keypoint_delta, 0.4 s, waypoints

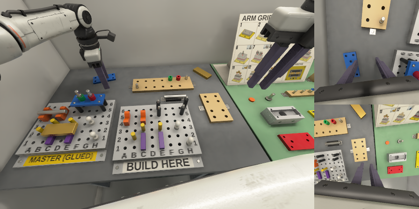R 292 221 257, 0 100 0, 98 0 -19, 23. L -249 368 443, 0 100 0, 32 0 -95, 70. Base. Head -12 51. Camera 1254, 0 78 63, 100 0 0

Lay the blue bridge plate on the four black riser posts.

R500500500500500500500500500 L494499506530500469478500535
